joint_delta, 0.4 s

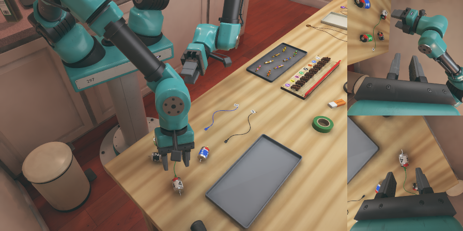R joints -17 56 96 -60 38 80, 725 -67 845, 26 -16 -95, -26 -96 9, 48. L joints 10 38 127 116 56 84, 527 96 940, 62 -76 -20, 2 -23 97, 24. Camera 1091 -230 1445, -63 29 -72, 48 88 -6

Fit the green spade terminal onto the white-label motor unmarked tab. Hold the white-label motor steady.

R479464523528517490500 L500500500500500500500
